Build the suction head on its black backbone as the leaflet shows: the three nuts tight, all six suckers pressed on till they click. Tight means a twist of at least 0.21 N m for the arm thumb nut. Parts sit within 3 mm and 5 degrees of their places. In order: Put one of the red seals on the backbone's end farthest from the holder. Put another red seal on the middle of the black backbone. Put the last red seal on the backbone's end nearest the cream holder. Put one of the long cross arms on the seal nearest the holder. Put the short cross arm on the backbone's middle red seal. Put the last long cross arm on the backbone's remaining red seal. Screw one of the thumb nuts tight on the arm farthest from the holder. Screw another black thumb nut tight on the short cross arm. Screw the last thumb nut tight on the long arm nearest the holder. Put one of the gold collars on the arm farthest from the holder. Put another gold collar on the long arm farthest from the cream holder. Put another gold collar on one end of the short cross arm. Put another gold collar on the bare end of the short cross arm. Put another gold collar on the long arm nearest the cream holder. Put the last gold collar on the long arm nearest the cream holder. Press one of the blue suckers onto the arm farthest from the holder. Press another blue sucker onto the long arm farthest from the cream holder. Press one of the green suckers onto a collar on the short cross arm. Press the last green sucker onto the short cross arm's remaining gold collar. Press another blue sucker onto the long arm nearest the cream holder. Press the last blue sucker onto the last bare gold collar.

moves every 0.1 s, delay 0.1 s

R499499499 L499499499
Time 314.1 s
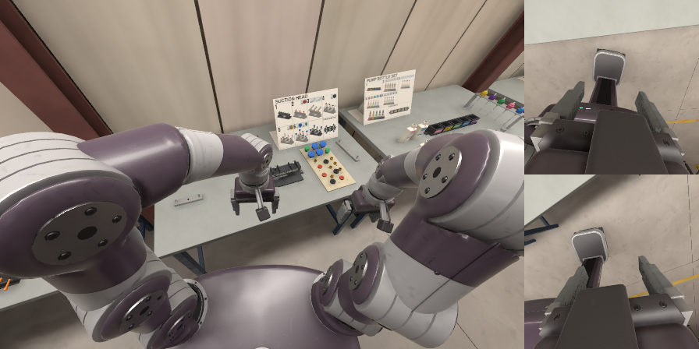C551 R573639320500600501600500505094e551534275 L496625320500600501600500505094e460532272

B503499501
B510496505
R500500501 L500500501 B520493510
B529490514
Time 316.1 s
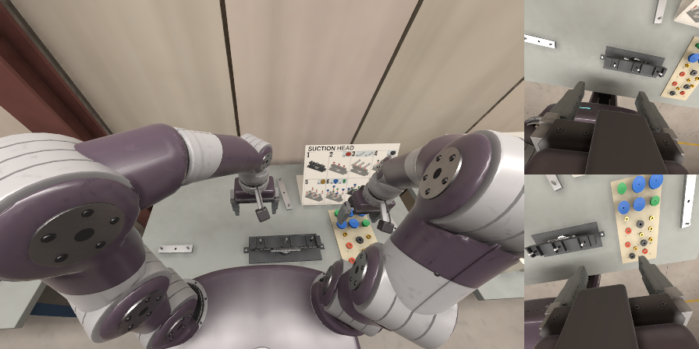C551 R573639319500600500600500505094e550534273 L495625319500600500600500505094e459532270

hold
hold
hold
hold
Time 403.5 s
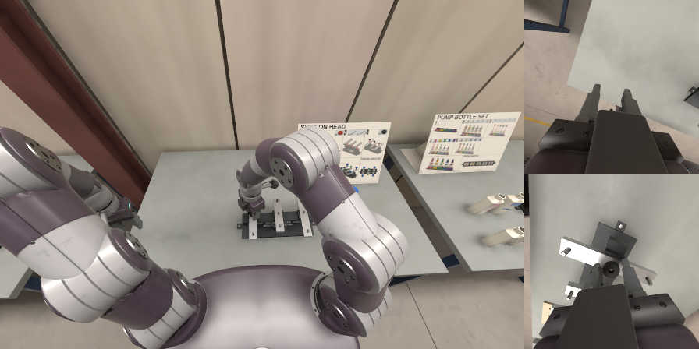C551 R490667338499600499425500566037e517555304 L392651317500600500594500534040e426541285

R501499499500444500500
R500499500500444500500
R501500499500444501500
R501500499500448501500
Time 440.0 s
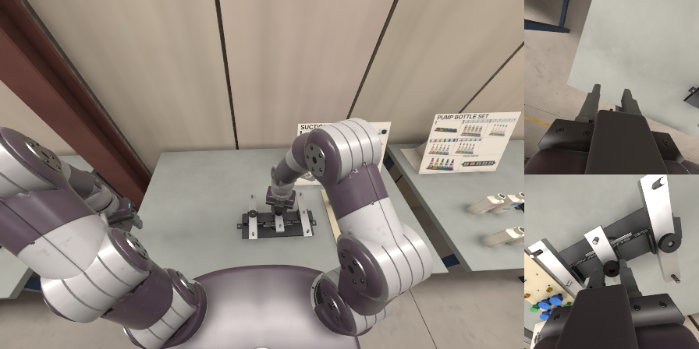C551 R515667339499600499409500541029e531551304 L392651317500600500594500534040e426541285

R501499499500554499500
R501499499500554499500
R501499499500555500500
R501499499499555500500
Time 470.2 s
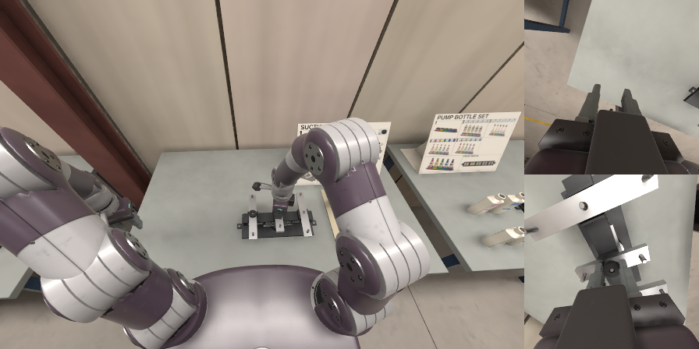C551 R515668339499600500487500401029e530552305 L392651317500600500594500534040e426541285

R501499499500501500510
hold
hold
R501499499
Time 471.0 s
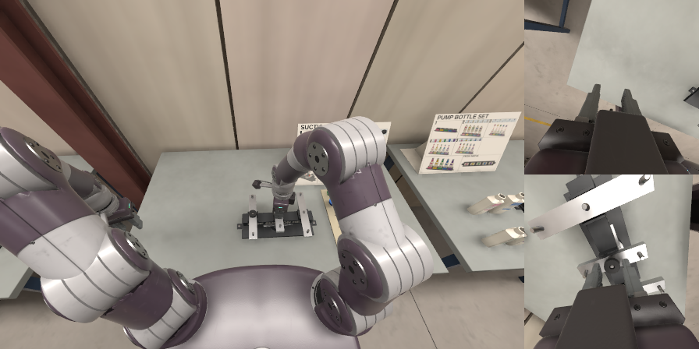C551 R517663339499600500490500400039e532549302 L392651317500600500594500534040e426541285

R524490496500473500500
R532498494500465500500
R536502493500461499500
R536503494500460499500
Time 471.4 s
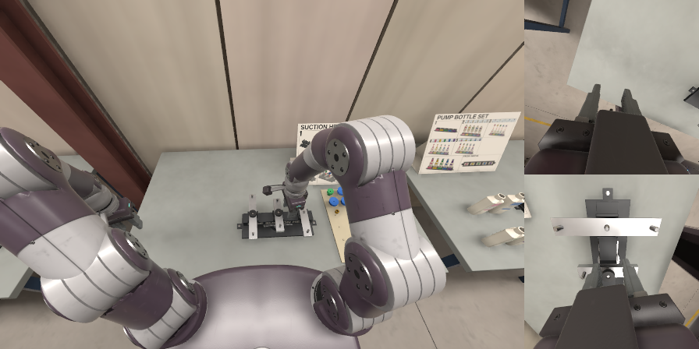C551 R530661337499600500544500410039e539546300 L392651317500600500594500534040e426541285

R536503493500460499500
R536503493500460499500
R536503493500460499500
R536504494500460500500
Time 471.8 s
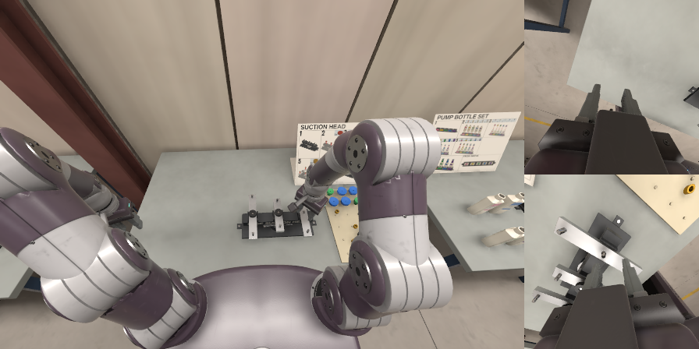C551 R544663335499600500583501445039e546546299 L392651317500600500594500534040e426541285

R536507494500460500500
R536509493500460499500
R536510493500460499500
R535511493500460499500
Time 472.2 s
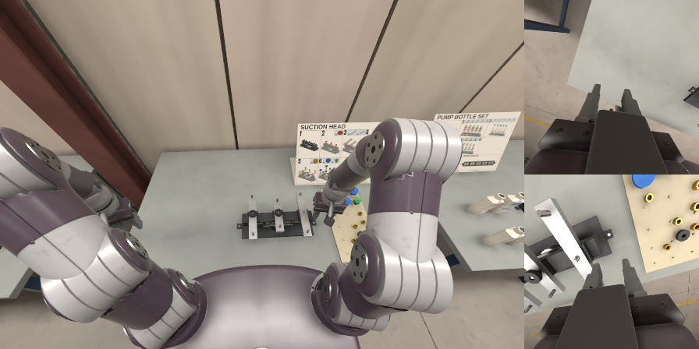C551 R559666333499600500600501501039e554548300 L392651317500600500594500534040e426541285

R535512494500460499500
R536513494500460499500
R536513494500460499500
R536512493500460499500
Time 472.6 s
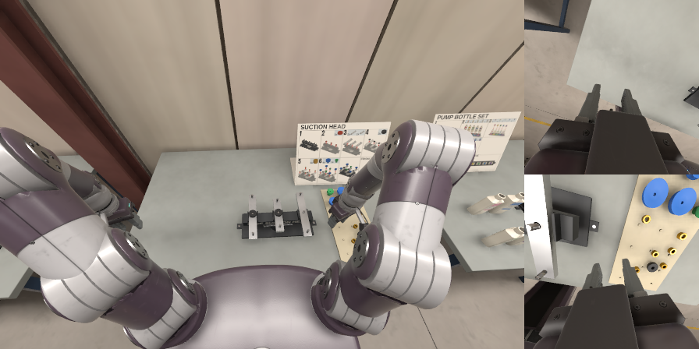C551 R576672330499600499577501563039e563552303 L392651317500600500594500534040e426541285

R536512493501460499500
R536512494501460500495
R535512494500460499500
R535513494500460499500
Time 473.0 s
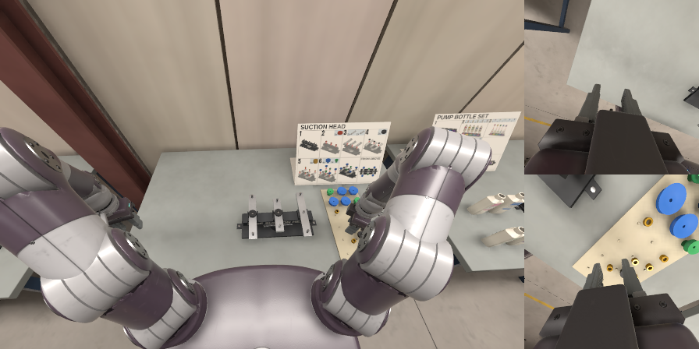C551 R589677328499600500535501594034e574557304 L392651317500600500594500534040e426541285

R534514494500461499500
R530515495501464499500
R520514496501478499500
R509512498500492499500
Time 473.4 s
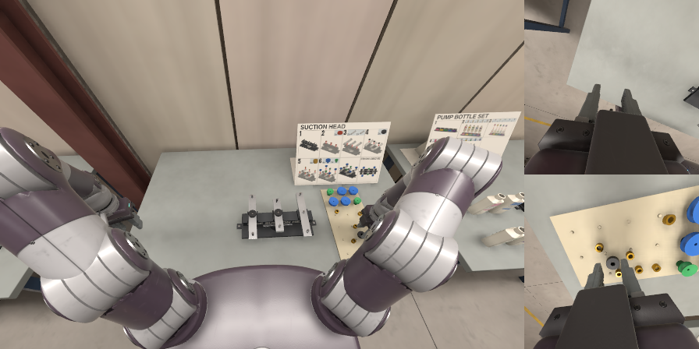C551 R601683327499600500488500599034e582563305 L392650317500600500594500534040e425541285

R502508499
hold
hold
R500499499
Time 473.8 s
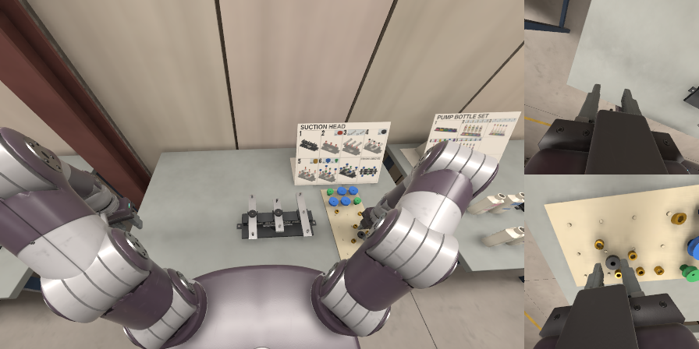C551 R601685327500600499487501599034e584564306 L392651317500600500594500534040e426541285

R500500499
R501505500
R501510501501500500500
R501513501
R500512500
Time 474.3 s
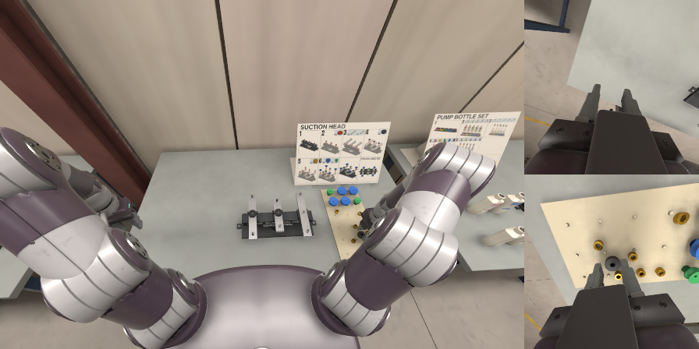C551 R602689327500600500487500599034e585567307 L392651317500600500594500534040e426541285

R500507499
hold
hold
R500499499500500500487
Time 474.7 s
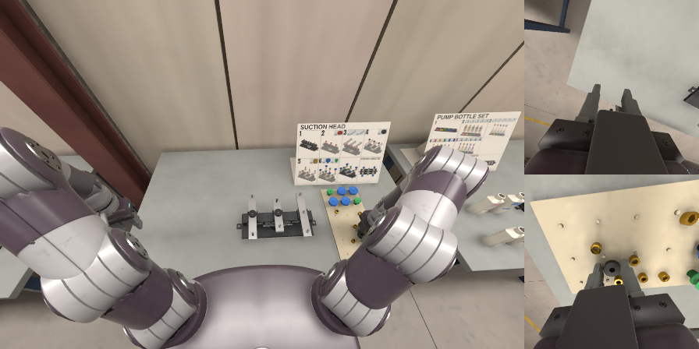C551 R602691327500600500487500599034e586569308 L392650317500600500594500534040e426541285

R500499500
hold
hold
hold
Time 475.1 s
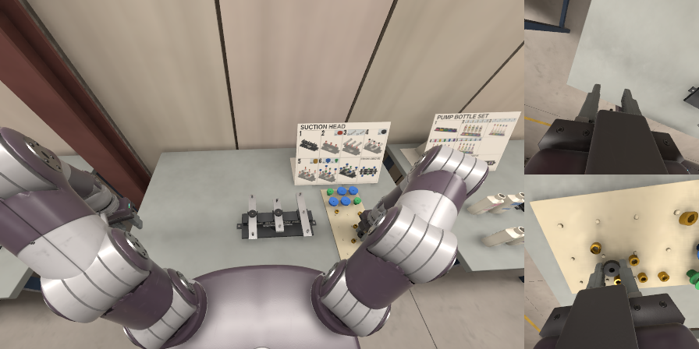C551 R602691327500600500487500599029e586569308 L392650317500600500594500534040e426541285

hold
hold
hold
R499499499
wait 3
R500494499
R499487499500499500500
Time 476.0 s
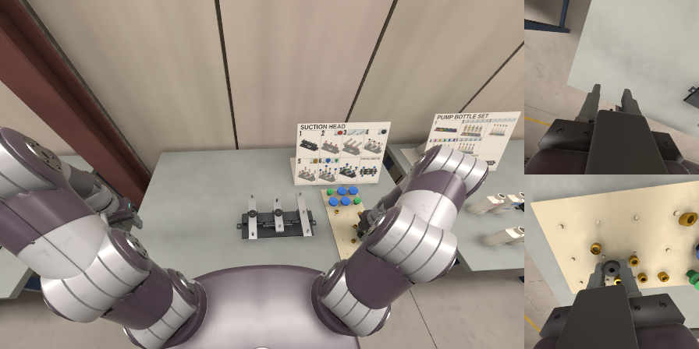C551 R602691327500600500487500599029e585568308 L392650317500600500594500534040e426541285

R492480501500496500500
R483475503500491500500
R470475506500485500500
R460477508500479501500
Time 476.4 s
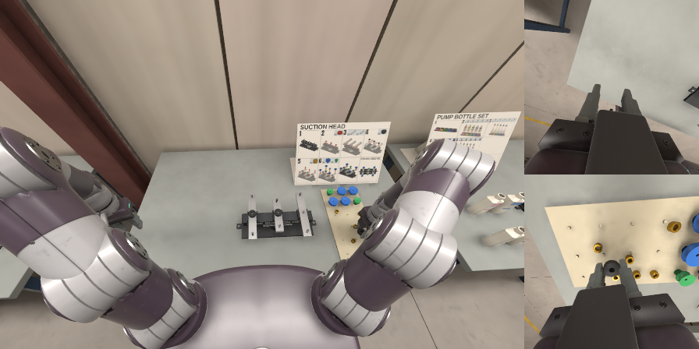C551 R596682328501600500477500597029e577560306 L392650317500600500594501534040e425541285

R455479509500476501500
R454479510500476501500
R455479510500476501500
R455479510500476501500
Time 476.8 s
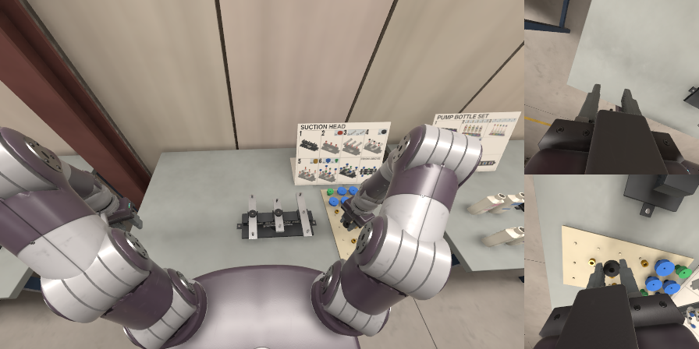C551 R578673332501600500446501584029e563552304 L392651317500600500594500534040e426541285

R455479510500476501500
R455479509499476502500
R454481510499476502500
R454483510500476502500
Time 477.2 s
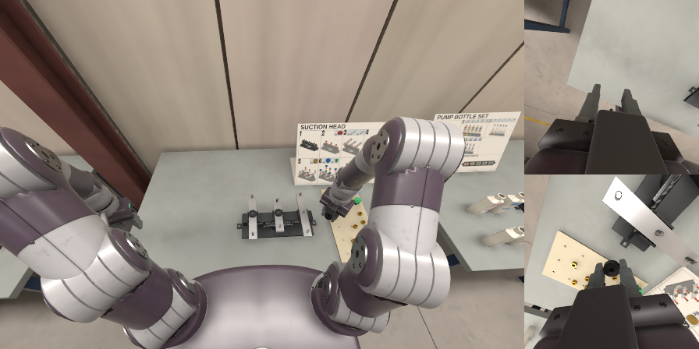C551 R558664337501600500420501560029e551547301 L392651317500600500594500534040e426541285

R458487509500478501500
R464492507500480501500
R477499505500487502500
R490505502
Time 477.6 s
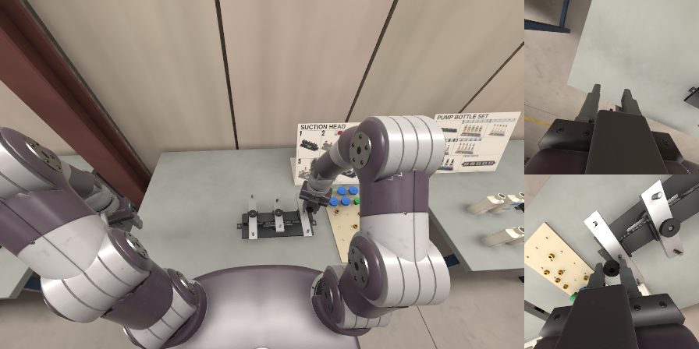C551 R541660340501600500405501532029e544546300 L392651317500600500594500534040e426541285

R498505500500499501500
hold
hold
hold
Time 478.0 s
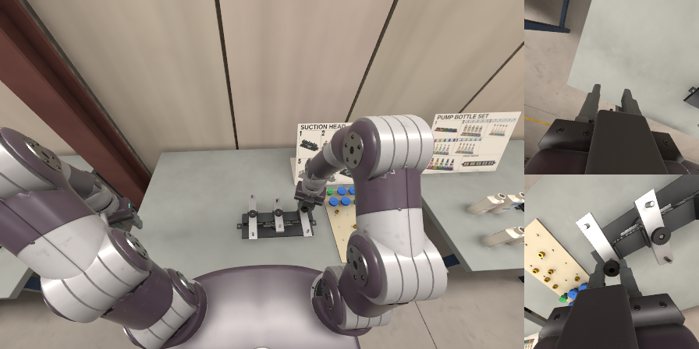C551 R540661341500600500405500530029e544547302 L392651317500600500594500534040e426541285

R501500500
R501502500
R502504500
R502504500
R501505500
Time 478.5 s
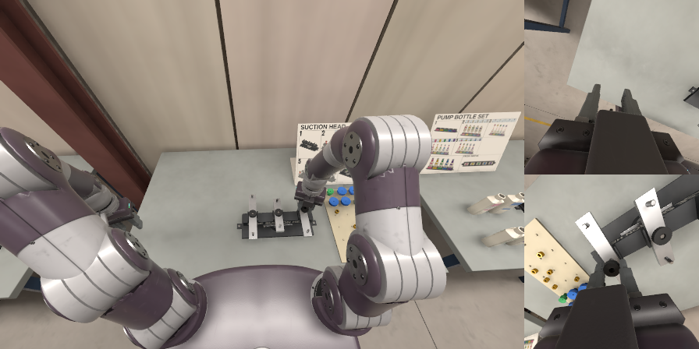C551 R540663341500600500405500530029e544548303 L392651317500600500594500534040e426541285

R501505499
R501505499
R501504499
R501504499
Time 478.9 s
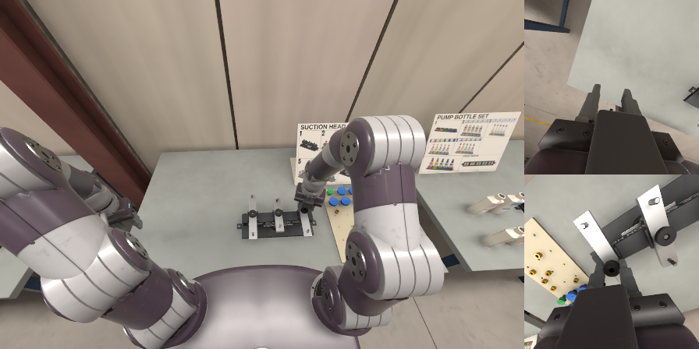C551 R540665341500600500405500530029e544549305 L392651317500600500594500534040e426541285

R500504499
R500503499
hold
hold
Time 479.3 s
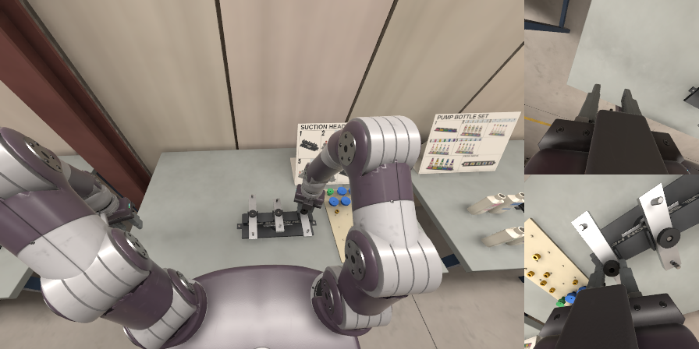C551 R540666341500600500405500530029e543550305 L392651317500600500594500534040e426541285

R501500500500523500500
R501500500500545500500
R501500500500554500500
R500500500500555500500
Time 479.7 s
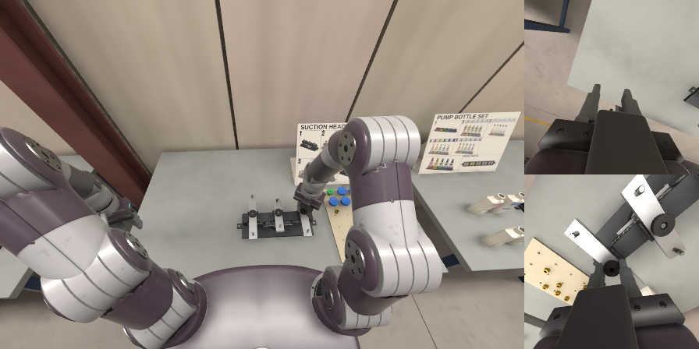C551 R540666341500600500426500567029e544550306 L392651317500600500594500534040e426541285

R500500500500555500500
R500500500500554500500
R500500500500554499500
R500500500500555499500
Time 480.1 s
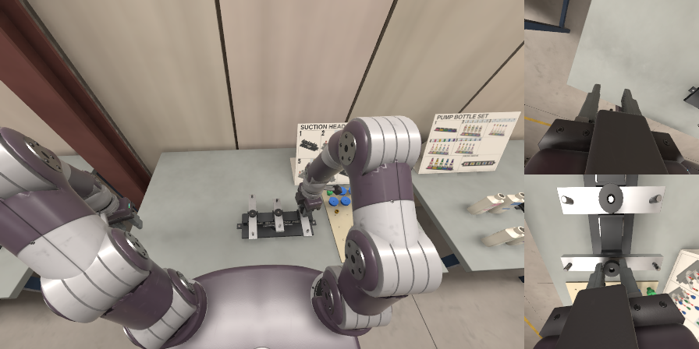C551 R540667341500600500497500600029e544550306 L392651317500600500594500534040e426541285

R500500501500555500500
R500500501500555500500
R500500501500555500500
R500500501500555500500
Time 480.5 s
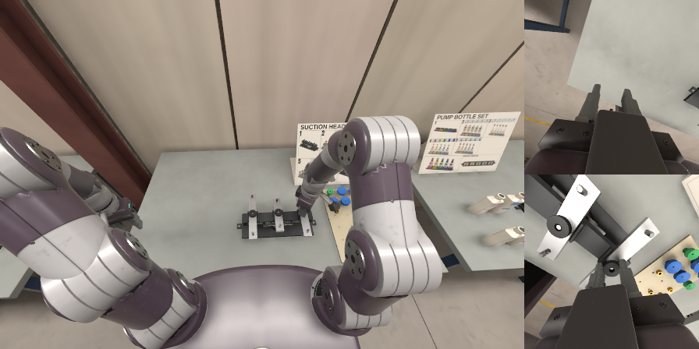C551 R540667341500600500571500570029e544550306 L392651317500600500594500534040e426541285

R500500501501555500500
R501500501501554500500
R501500501500555500500
R501500501500555499500
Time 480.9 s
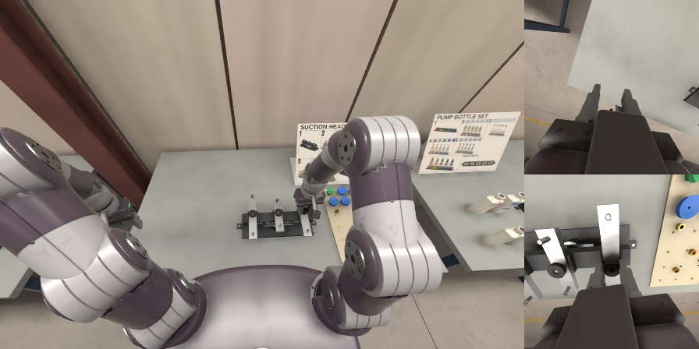C551 R540667341500600500600500497029e544550306 L392651317500600500594500534040e426541285

R501500501500555499500
R501500501501554499500
R501500501501555499500
R501500501500555499500
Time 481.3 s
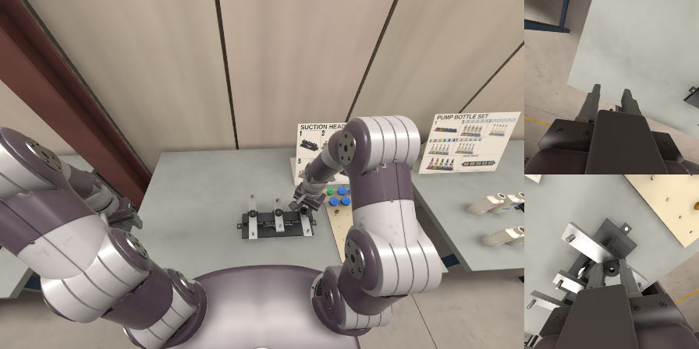C551 R540667341500600500558500419029e544550306 L392651317500600500594500534040e426541285

R501500501500555500500
R501500501500554499500
R501500501500554499500
R501500501500555500500
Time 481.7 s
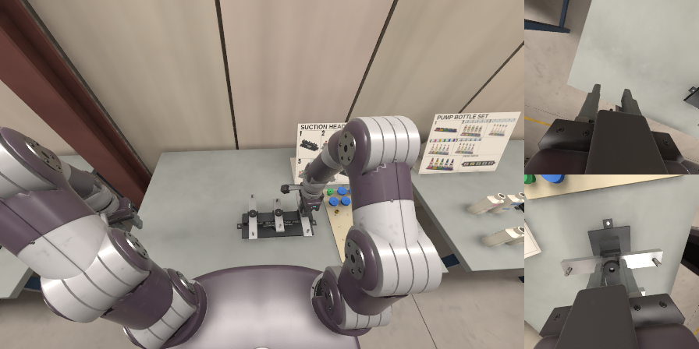C551 R540667341500600500492500400029e544550306 L392651317500600500594500534040e426541285

R501500500500555500500
R501500500500555499500
R501500500500555499500
R501500500500550499514
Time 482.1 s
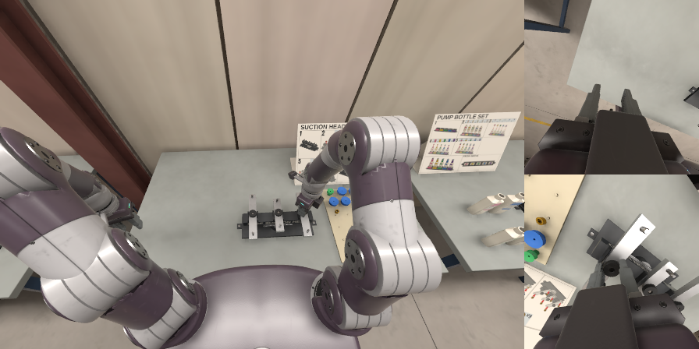C551 R540667341500600500421500438029e544550306 L392651317500600500594500534040e426541285

R501500500501531500509
R501500500501512500500
hold
R501499499500496500500
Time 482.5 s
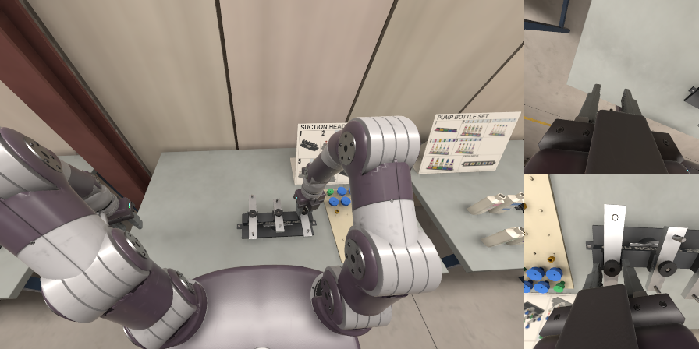C551 R540667341500600500404500473038e544550306 L392651317500600500594500534040e426541285

R501499499500476500500
R501499499500455500500
R500500499500446500500
R500500499500445500500
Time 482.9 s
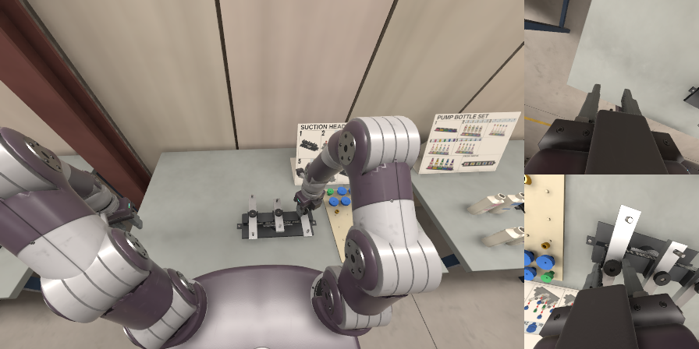C551 R540667341500600500425500434038e544550306 L392651317500600500594500534040e426541285

R501499499500444500500
R501499499500444501500
R501499499500444501500
R501500499500444500500
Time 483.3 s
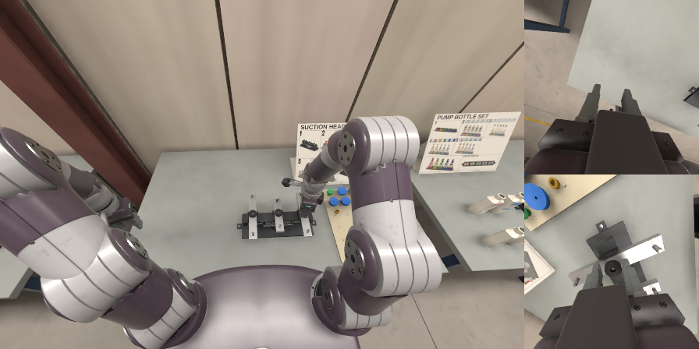C551 R540667341500600500499500400038e544550306 L392651317500600500594500534040e426541285

R500500499500444500500
R500499499500445500500
R501499499500445501500
R501499498499444501500
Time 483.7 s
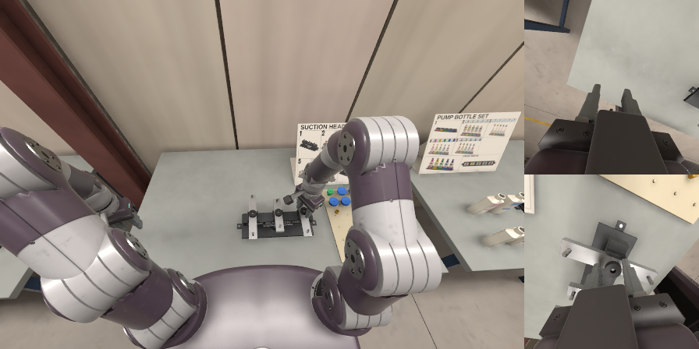C551 R540667341500600500573500432038e544550306 L392651317500600500594500534040e426541285

R501500499500444500500
R501500499500444500500
R500499499500444500500
R500499499500444500500
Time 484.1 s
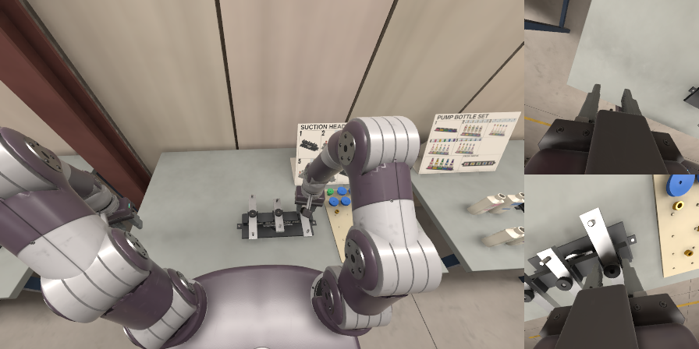C551 R540667341500600500600500509038e544550306 L392651317500600500594500534040e426541285

R501499499500445500500
R501499499500445501500
R501499499500444501500
R501500499500444500500
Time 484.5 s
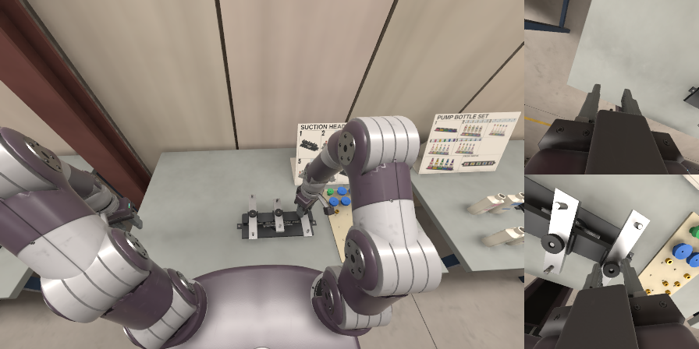C551 R540667341499600500561501580038e544550306 L392651317500600500594500534040e426541285

R501500499500444500500
R500499499500444500500
R500499499500444501500
R501499499500445501500
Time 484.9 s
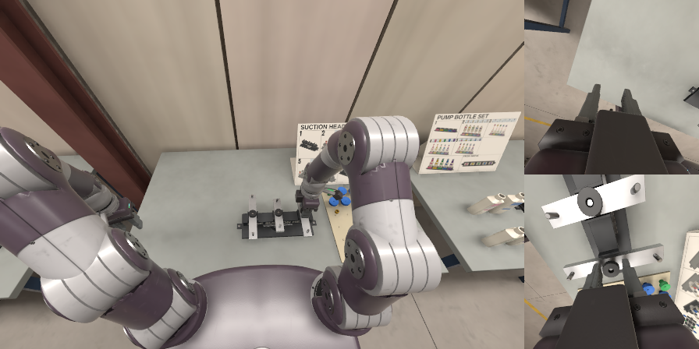C551 R540667341500600500481500598038e544550306 L392651317500600500594500534040e426541285

R501499499501445501500
R501499499501444500500
R501500499500444500500
R501500499500448500500
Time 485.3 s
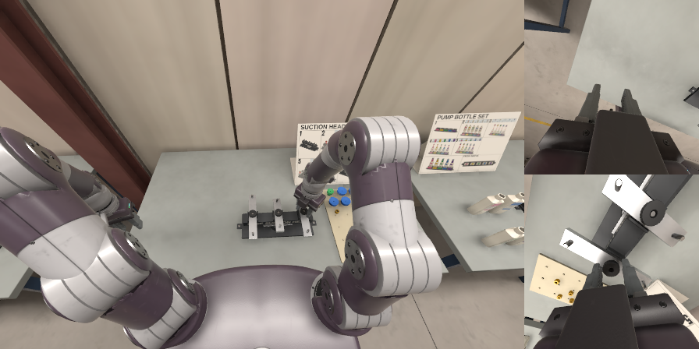C551 R540667341500600500415500552038e544550306 L392651317500600500594500534040e426541285

R501499499500468501500
R500499499500488501500
hold
R501500499500501500478
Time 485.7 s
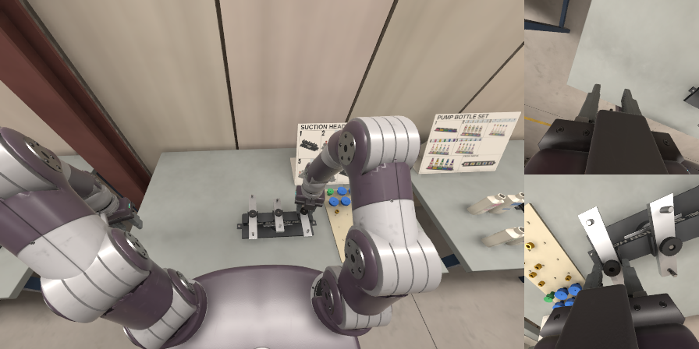C551 R540667341500600500401500514038e544550306 L392651317500600500594500534040e426541285

hold
hold
hold
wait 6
R502500499500523500500
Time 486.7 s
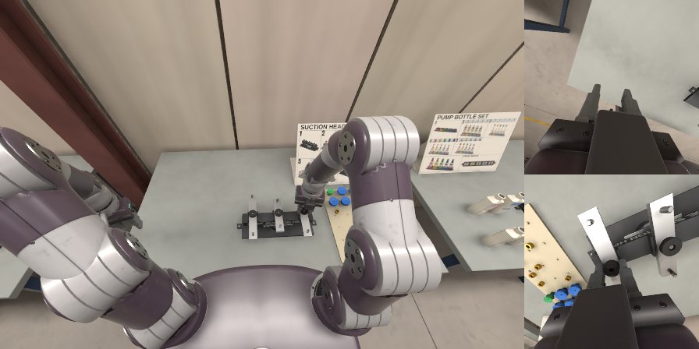C551 R540667341500600500401500515029e544550306 L392651317500600500594500534040e426541285

R502500499500546499500
R501500499500555499500
R501500499500556499500
R501500499500555499500
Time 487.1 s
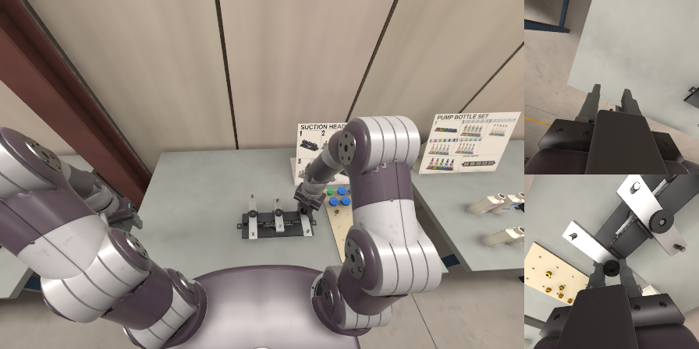C551 R540667341499600500431500572029e544550306 L392651317500600500594500534040e426541285

R501500499500555499500
R501500499500556499500
R501500500500556499500
R500500500499556500500
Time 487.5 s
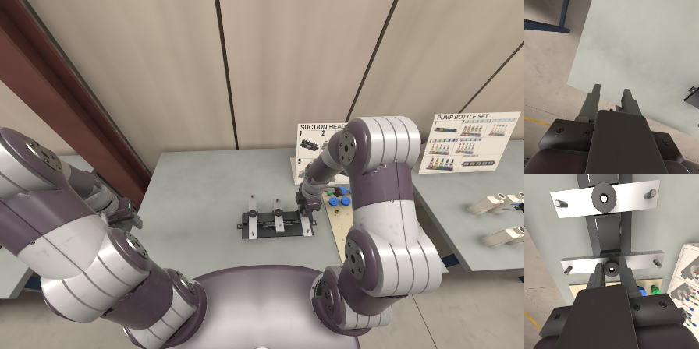C551 R541667341500600500507500600029e544550306 L392651317500600500594500534040e426541285

R500500500500556500500
R500500501500556500500
R501500501500556500500
R501500501500556500500
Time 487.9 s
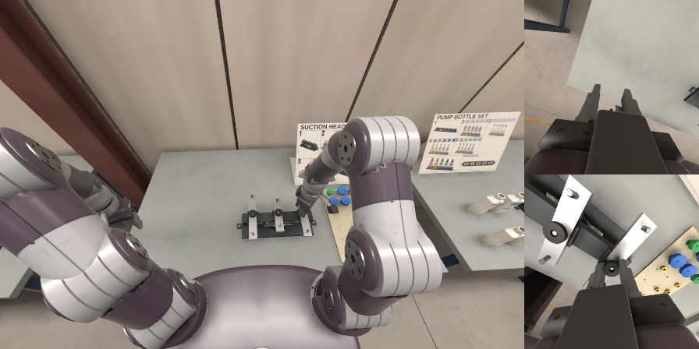C551 R540667341500600500578500562029e544550306 L392651317500600500594500534040e426541285

R501500501500556500500
R501500501500556500500
R501500501500556500500
R502500501500556500500
